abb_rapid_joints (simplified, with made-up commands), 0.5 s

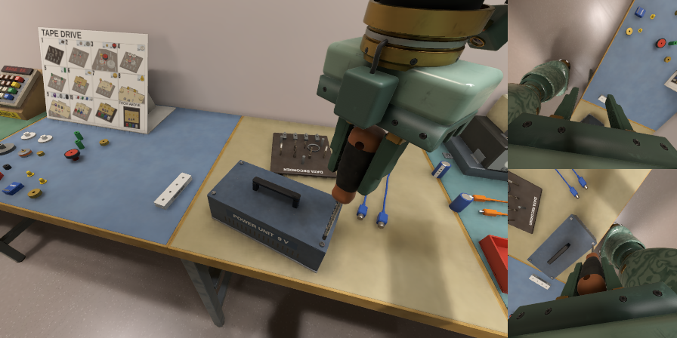R joints 119 31 -66 117 -119 144 95, 380 -111 1087, 0 0 -100, -84 -54 0, 33. L joints 147 64 -99 101 -129 153 -113, 439 360 1125, 0 0 -100, 100 0 0, 50. Torso joints 217. Base. Head 0 43. Camera 204 0 1255, 73 0 -68, 0 -100 0
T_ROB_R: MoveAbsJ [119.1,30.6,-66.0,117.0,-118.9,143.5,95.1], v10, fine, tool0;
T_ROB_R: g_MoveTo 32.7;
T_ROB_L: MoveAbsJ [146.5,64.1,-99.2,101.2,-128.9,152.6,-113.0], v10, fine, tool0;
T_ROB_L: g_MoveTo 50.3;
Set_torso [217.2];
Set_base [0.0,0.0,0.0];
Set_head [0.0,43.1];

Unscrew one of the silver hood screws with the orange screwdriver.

T_ROB_R: MoveAbsJ [118.0,30.7,-66.0,117.7,-119.2,143.1,134.6], v20, fine, tool0;
T_ROB_R: g_MoveTo 0.3;
